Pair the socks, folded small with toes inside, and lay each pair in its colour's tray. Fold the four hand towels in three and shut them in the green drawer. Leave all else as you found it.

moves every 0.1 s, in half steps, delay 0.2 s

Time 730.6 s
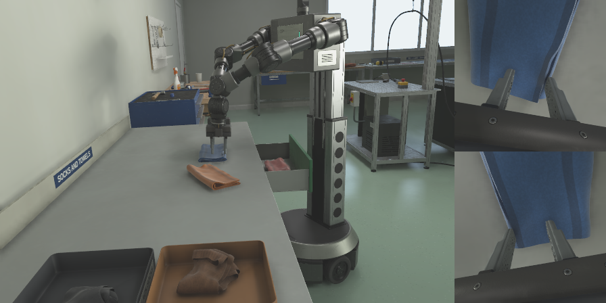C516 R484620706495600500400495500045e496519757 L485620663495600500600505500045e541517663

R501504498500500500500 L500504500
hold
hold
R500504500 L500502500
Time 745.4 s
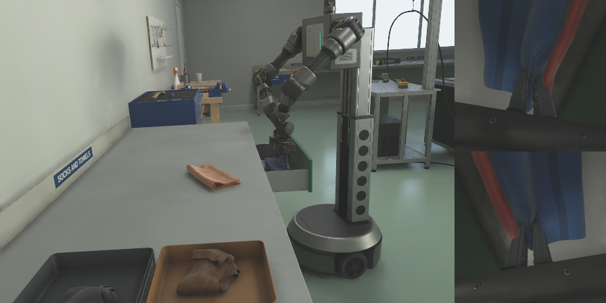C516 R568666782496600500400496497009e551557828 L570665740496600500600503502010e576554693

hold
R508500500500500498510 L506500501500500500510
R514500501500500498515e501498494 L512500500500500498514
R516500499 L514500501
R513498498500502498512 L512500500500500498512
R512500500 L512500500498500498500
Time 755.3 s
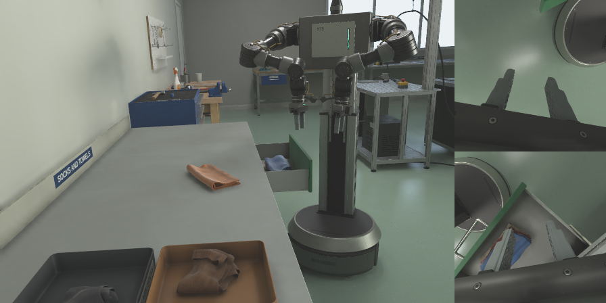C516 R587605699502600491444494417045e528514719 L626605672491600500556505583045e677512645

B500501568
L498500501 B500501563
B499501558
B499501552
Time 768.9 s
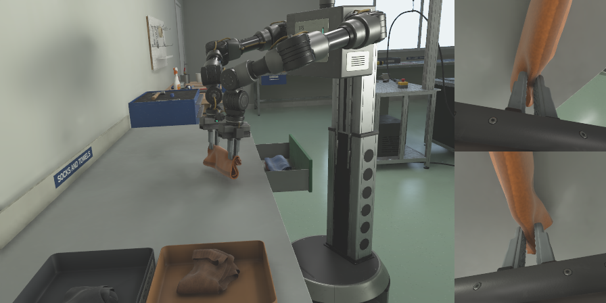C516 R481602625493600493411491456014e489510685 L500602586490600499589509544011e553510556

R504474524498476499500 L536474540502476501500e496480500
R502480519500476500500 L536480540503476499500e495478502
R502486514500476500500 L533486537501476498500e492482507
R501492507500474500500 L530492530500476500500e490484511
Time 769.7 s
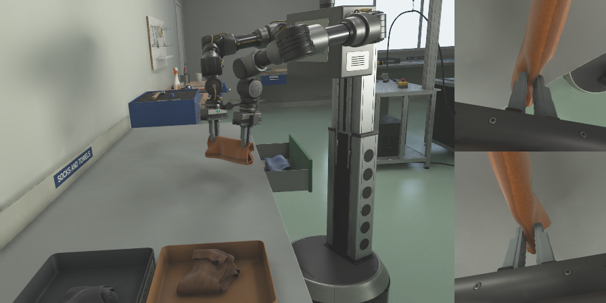C516 R482595631497599489429490430014e484503694 L513595600488599497571510570011e552503556

R499498493498476504500 L522498518496478503500e488482516
R499498488496476503500 L521500515497478501500e488482516
R500498487496478503490 L517500511497478501500e487478518
R500498491e502490492 L511498505499486502500
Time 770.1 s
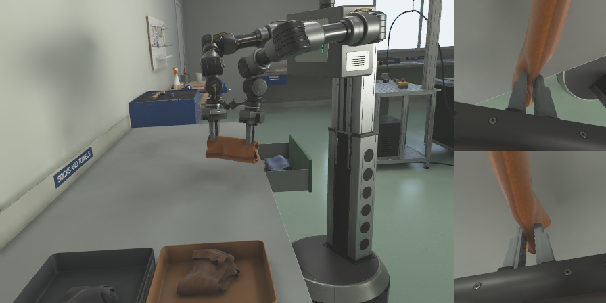C516 R482595629497599487441487420014e484503694 L518595604488599493559513580011e550500559

L505500503500494500500
R500500500500498500494 L503500499
R500502500500498500494
R500500500500500500494
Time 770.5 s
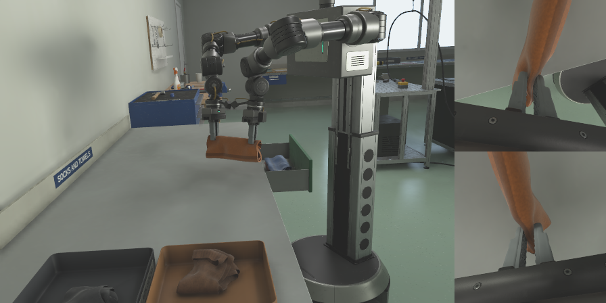C516 R482595628497599485447486416012e484501693 L519595605488599491552514584011e548497562

R499498502
hold
hold
R500500500
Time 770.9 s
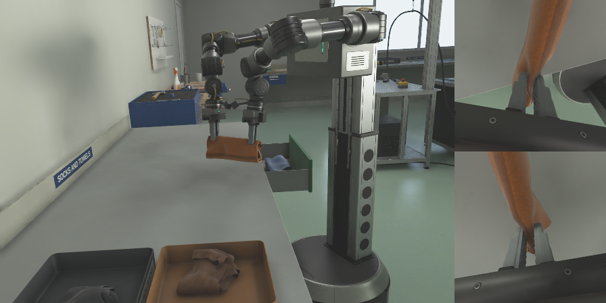C516 R482595628497599486447486416012e484501694 L519595605488599491553514584011e548497562

hold
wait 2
B496500500
B486500500
B472500500
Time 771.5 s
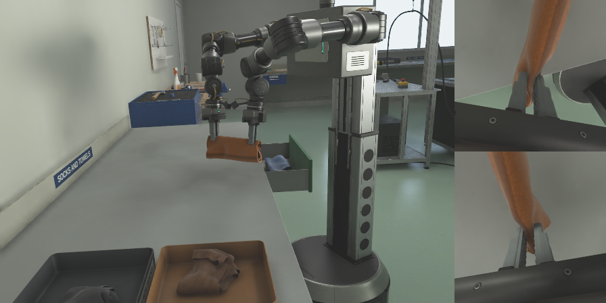C516 R482595628497599486447486416012e484501694 L519595605488599491553514584011e548497562

B459500499
B449500498
B443500498
B441500499
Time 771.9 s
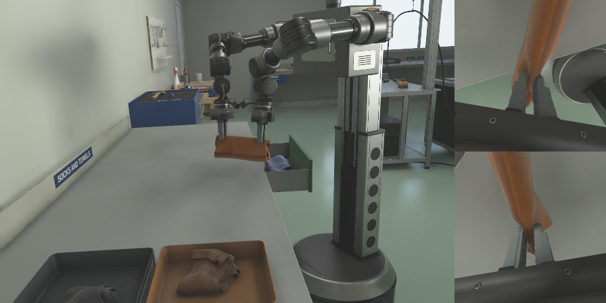C516 R494596633498599486447487416012e494501698 L531596610488599492553513584011e558497566

B445500500
B453500500
B464500500
B478500500
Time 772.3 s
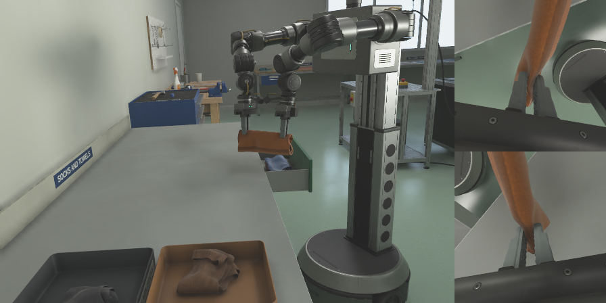C516 R517594645497599485447486416012e516501709 L554594622487599491553514584011e580497578

B491500499
B499500494
B501500486
B501500475
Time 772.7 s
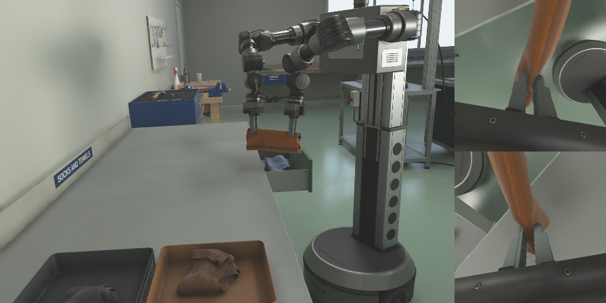C516 R524594649497599485447486416012e525501714 L561594626487599491553514584011e589498583

R500498504 L500498504 B500500466
B500500456
R501498507 B500500448
R499500504 B500500441
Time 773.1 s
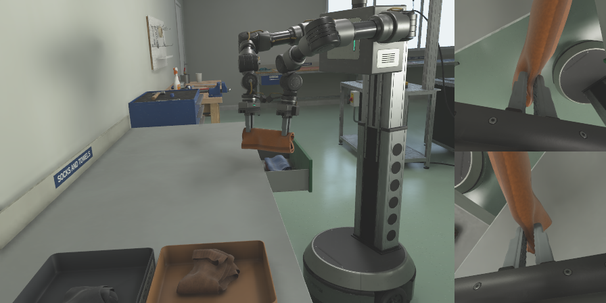C516 R520595660496599486440486421012e527501723 L555595634487599493560514579011e582498588

B500500435
B500500430
R502498502 L503498503 B500500424
B500500421
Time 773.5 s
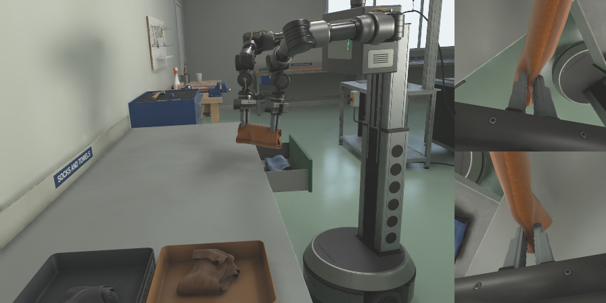C516 R516595687493599487427486433012e534501746 L545595654486599495573514567011e564498603

B500500419
B500500419
R500500500 B500500419
B500500420
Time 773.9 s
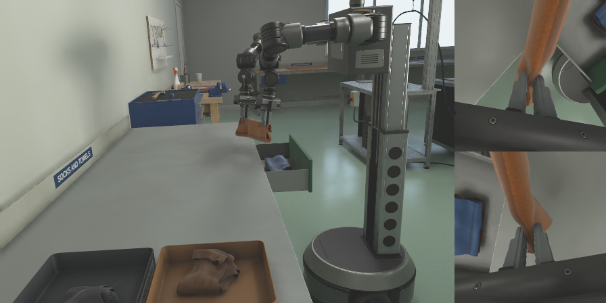C516 R518595721490599489413486452012e549501774 L539595683485599498587514548011e545498628

B499500424
B499500428
B500500433
B500500439
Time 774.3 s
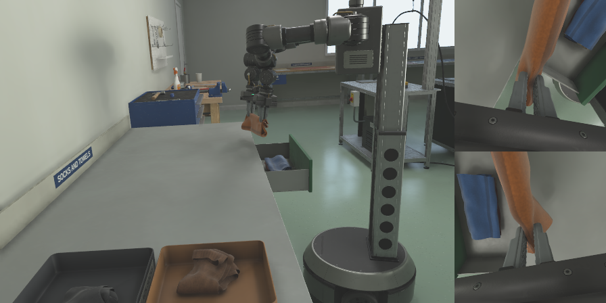C516 R528595753488599491405486474012e571501798 L540595711485599502595514526010e533498657

L499500496 B500500446
R499500498 B500500454
B500500462
R499498498 B500500472
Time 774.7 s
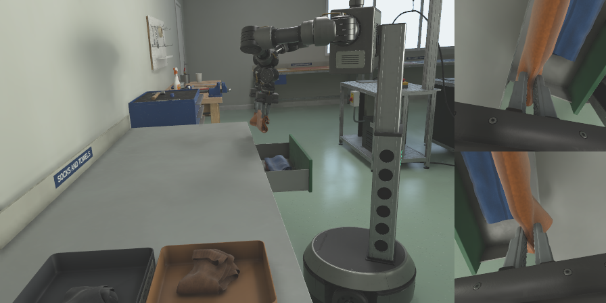C516 R541595776487599493401486491012e592501813 L544595732486599504599514509010e528498681

R499498498 B500500482
L498500497 B500500491
R498500497
hold
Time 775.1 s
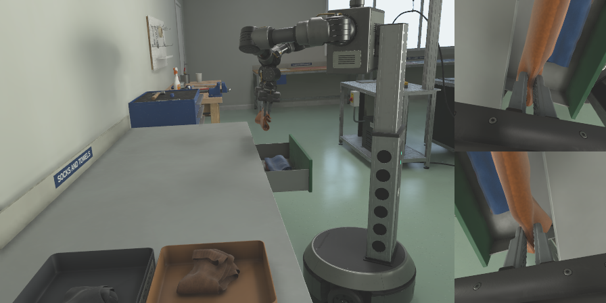C516 R547595784486599494401486498012e603501818 L548595740486599505599514502010e527498693

hold
hold
hold
hold
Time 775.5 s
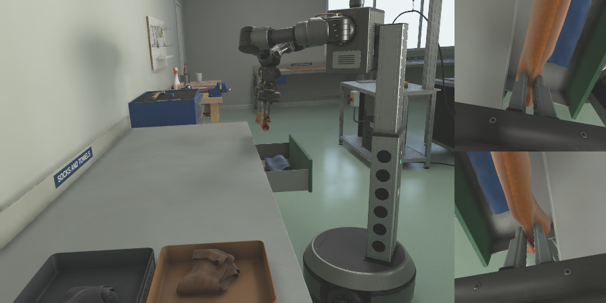C516 R547595784486599495401486499012e603501818 L547595740486599506599514501010e527498693

hold
R507526496499500503500 L508526498499500503500
R513554494500500504500 L514554496499500505500
R516570495500500507500 L519570496500500507500
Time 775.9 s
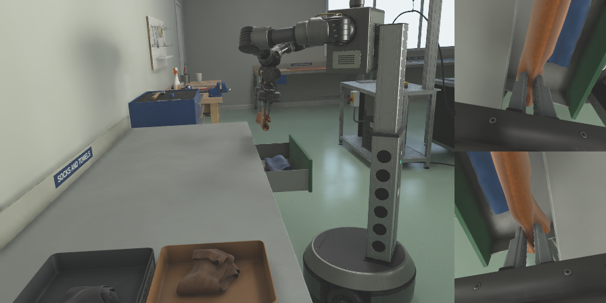C516 R547595784486599495401486499012e603501818 L548595740486599506599514501010e527498693

R513568499500500507500 L515568498500500507500
R512568497500500507500 L512568497500500507500
R510568497500500507500 L508568498500500507500
R505570497500500507500 L505570497501500506500e522550513
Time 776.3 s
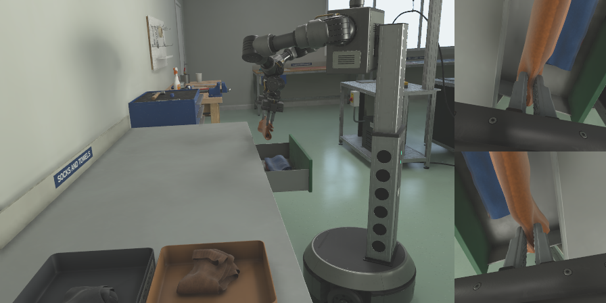C516 R550609783482598495402482498012e606510819 L551609740481598505598519502010e530507697

R503572498500500507500 L503572498501500506500e521546511
R503574501500500507500 L503572501500502504500
R503572501500502507500 L503572501500502504500
R502570499e508544481 L502570499500500504500
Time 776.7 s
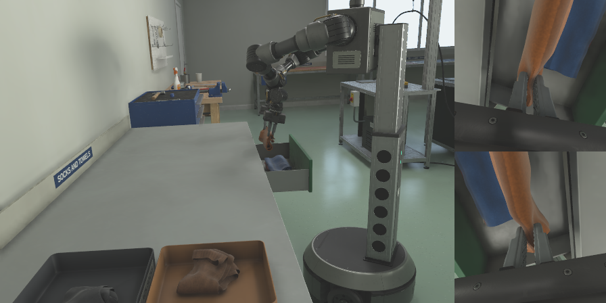C516 R551624783478597494402478498012e608521818 L552624739477597505597523502010e534518699

R500564500500500504500e504540479 L502566499501500506500
R497558499500500504500e503538477 L499560498500500504500e524550497
R496554500502500503500 L495554499499500503500e521552488
R493550500 L493548500498500501500
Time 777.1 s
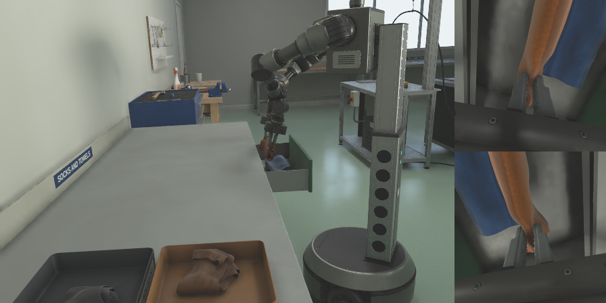C516 R551638783475597494403475498012e609530814 L552638739474597505597526501010e539529700

R493544500503502501500 L492542498498500501500
R496526500 L495526499
R498508501
R500500500501500502500 L501500502500500500500
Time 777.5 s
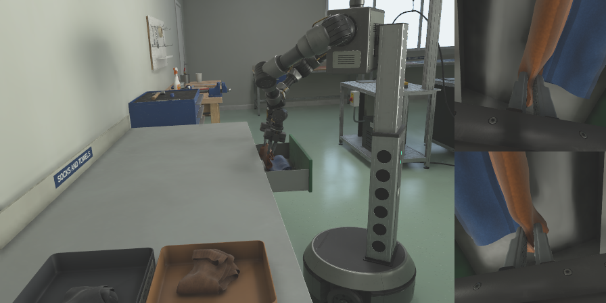C516 R550647783475597496403475499012e609538807 L551647739474596503597526501010e543537699

L500498500
hold
hold
R500498500
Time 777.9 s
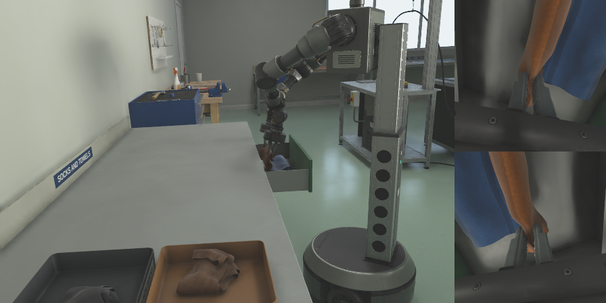C516 R550648783474596496403474499012e609539807 L551648739474597503597526502010e544538699

hold
hold
hold
L500500500
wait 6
R500512500 L502510499
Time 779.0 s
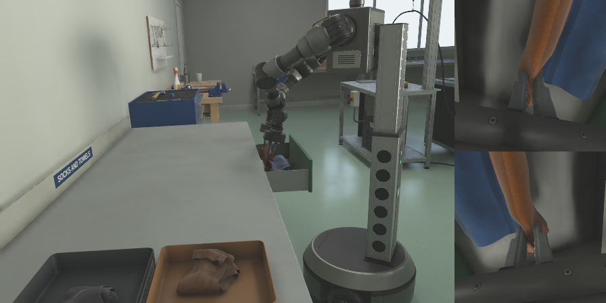C516 R550648783474597496403474499012e609538807 L550648739474597503597526502010e544538699

R502522499 L502522499
R504526500 L504526500
R505522501 L504522500e512522497
R510520501502500499500 L510520501499500498500e512524493
R518518499501500495500 L516518500497500495500e511522491
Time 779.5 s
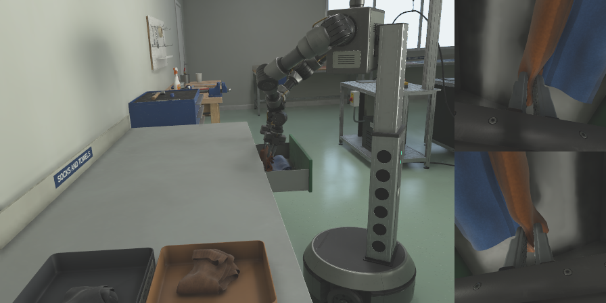C516 R550651783474597496403474499012e609541805 L551651739474597503597526502010e546541699

R523514500501500495500 L523514500499500494500
R529514501501502495500 L531512500499500494500
R532512502501502495500 L532512499499500494500
R532512502502500492500 L531512500499500494500
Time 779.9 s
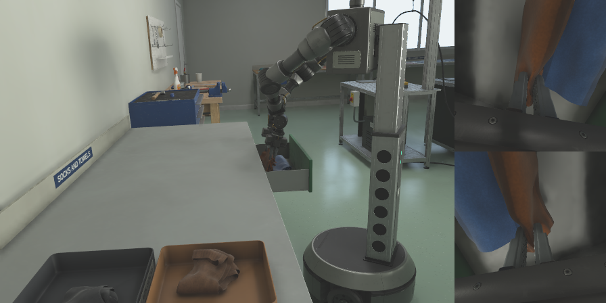C516 R553655783477597497403477498012e610543803 L554655739477597502597523501010e548545698

R529514501502500492500 L528514500498500492500
R526514501501500490500 L526514501499500491500
R525514499501500490500 L523514500499500491500
R523512500501500490500 L523514500499500491500
